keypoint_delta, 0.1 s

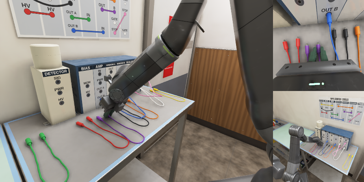R -118 330 551, -37 87 33, 67 0 74, 13. Base. Camera 345, 1 36 93, 100 -3 0

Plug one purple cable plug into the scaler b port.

R500500500508499510491499491 B500500500
